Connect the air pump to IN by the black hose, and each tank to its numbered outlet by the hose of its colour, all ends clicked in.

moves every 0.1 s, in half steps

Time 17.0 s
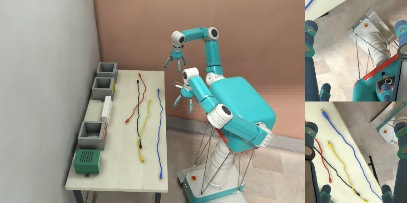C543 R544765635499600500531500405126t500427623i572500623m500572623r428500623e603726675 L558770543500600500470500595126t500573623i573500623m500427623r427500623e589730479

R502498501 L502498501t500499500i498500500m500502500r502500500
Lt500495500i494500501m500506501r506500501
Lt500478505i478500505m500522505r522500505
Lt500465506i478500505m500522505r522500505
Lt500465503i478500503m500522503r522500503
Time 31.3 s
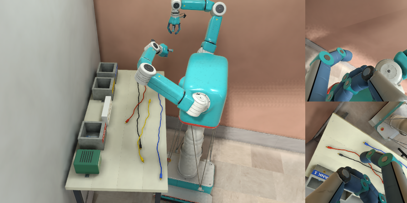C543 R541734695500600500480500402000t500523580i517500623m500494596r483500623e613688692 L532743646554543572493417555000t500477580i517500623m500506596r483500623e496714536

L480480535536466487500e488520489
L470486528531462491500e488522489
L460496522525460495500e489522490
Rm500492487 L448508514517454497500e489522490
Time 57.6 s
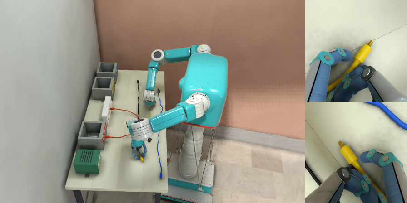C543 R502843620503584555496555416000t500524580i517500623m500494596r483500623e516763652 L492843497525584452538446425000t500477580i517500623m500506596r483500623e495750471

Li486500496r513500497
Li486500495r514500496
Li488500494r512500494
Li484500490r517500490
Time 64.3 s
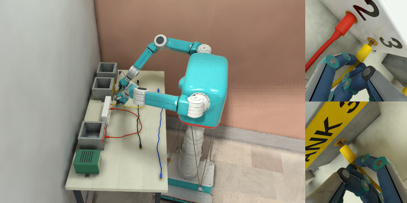C543 R442834645447585500585553501000t500524580i508500622m500494596r492500622e520745676 L443834605447584510415447493000t500477580i508500622m500506596r491500622e491755538

R493496501 L494496499
R491496500 L492496498
R489494499 L490494497
R489494499 L490494497
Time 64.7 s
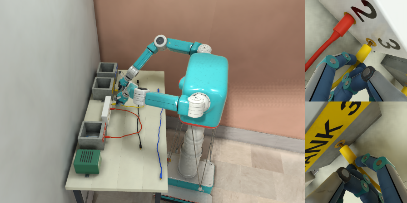C543 R442834645447585500585553501000t500524580i508500622m500494596r492500622e519746675 L443833605447584511415448493000t500477580i508500622m500506596r492500622e491755538

hold
hold
hold
R489494499 L487496495
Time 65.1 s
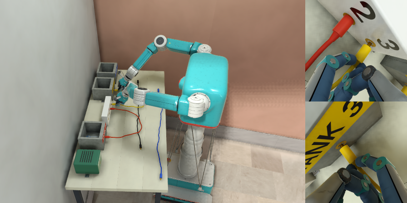C543 R441834645448585500585552501000t500524580i508500622m500494596r492500622e519746675 L443833605447584511415448493000t500477579i509500622m500506596r492500622e491755538

R485492499 L482496495
R479492501 L480498495
R475492501 L479498494
R470492501 L472498493
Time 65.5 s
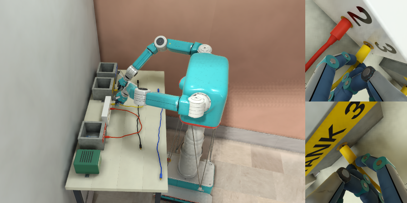C543 R440834645448585500585552501000t500524580i508500622m500494596r492500622e519747674 L441833605448584511415448493000t500477580i509500622m500506596r492500622e491756538

R467492503 L468500493
R474496503
hold
hold
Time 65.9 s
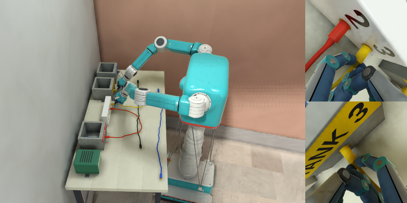C543 R440834645449586500586551501000t500524580i508500622m500494596r492500622e519748673 L440833605448584511415448493000t500477579i509500622m500506596r492500622e491756538

hold
R484496501 L485498495
R495496502 L495498497
R502496501 L501496498e499490502
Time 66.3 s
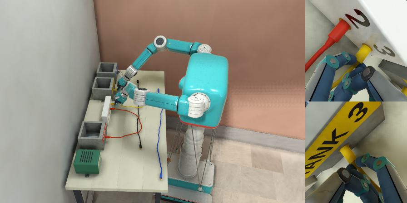C543 R440834645448585500585552501000t500524580i508500622m500494596r492500622e519747674 L441833605447584511415448493000t500477580i509500622m500506596r492500622e491756538

R507498499 L506496501e501490507
R507498499 L506496501
hold
R506498501
hold
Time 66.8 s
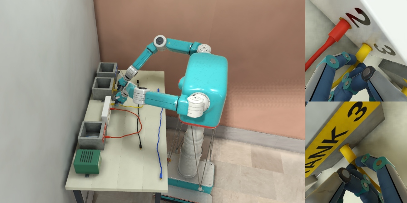C543 R440834645447585500585553501000t500524580i508500622m500494596r492500622e519746675 L441833605447584510415447493000t500477580i509500623m500506596r492500622e491754539

Li499500497r501500497
Li509500500r491500500
hold
Li509500499r491500499
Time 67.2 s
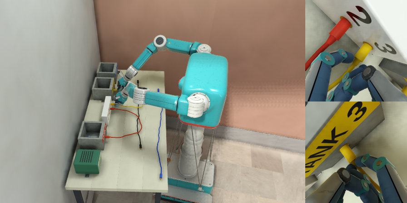C543 R440834645447585500585553501000t500524580i508500622m500494596r492500622e519746675 L441833605447584511415447493000t500477579i515500622m500506596r485500622e491754539

Li506500501m500508487r495500501
Li501500501r498500501
Lr500500502
hold
Lr502500501
Li499500500r501500500
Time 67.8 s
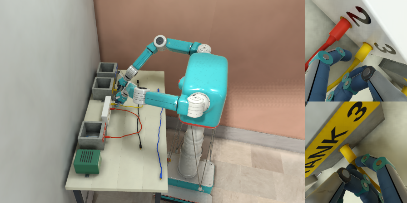C543 R440834645447585500585553501000t500524580i508500622m500494596r492500622e519746675 L441833605447584510415447493000t500477580i517500623m500506596r483500623e491754539

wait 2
Ri509500500r491500500
hold
Rr491500499
Ri508500500r492500500
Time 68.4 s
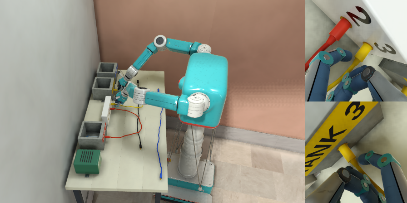C543 R441834645447585500585553501000t500524580i515500622m500494596r485500622e519746675 L441833605447584510415447493000t500477580i517500623m500506596r483500623e491754539

Ri503500501m500492487r497500501
Ri501500501r500500501
Ri499500501r502500501
hold
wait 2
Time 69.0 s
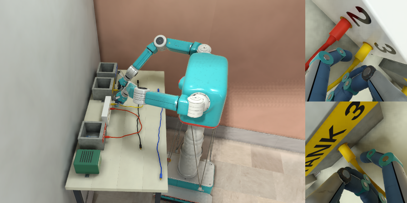C543 R441834645447585500585553501000t500524580i517500623m500494596r483500623e519746675 L441833605447584510415447493000t500477579i517500623m500506596r483500623e491754539

R514480498 L510484498
R528462498 L520470497
R542450501 L530458495
R558448500e521444533 L536454496
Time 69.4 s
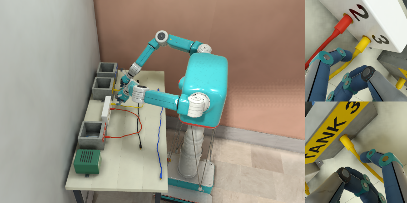C543 R447826645447585500585553501000t500524580i517500623m500494596r484500623e522739680 L446827604447584511415447493000t500477580i517500623m500506596r483500623e490750536

R572450500 L541454498
R578456501 L547456501
R576468500 L544462502
R565478499 L541470503
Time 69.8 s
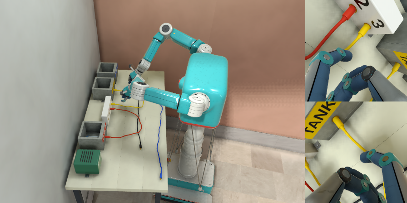C543 R463818645447585500585553501000t500524580i517500623m500494596r484500623e528729688 L455819605447584511416447493000t500477580i517500623m500506596r483500623e489742534

R552484499 L534478504
R538486499 L526484502
R522492500 L515490501
L506494501
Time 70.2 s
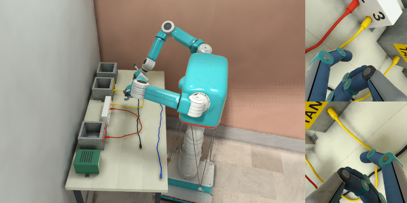C543 R470816645447585500585553501000t500524580i517500623m500494596r484500623e532727692 L460816605447584510415447493000t500477579i517500623m500506596r483500623e489739534

R503498499
hold
B500500501
B500500510
